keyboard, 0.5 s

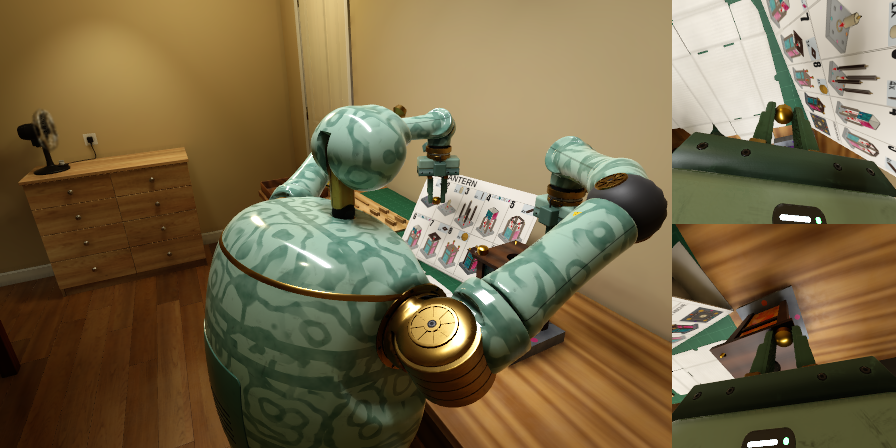R 447 437 811, -1 100 1, 29 1 -96, 23. L 266 417 1151, -1 100 -1, 100 1 -7, 24. Base. Camera 660, -2 39 92, 100 6 0

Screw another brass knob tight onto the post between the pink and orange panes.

R> k1 e45 x10 L> x24
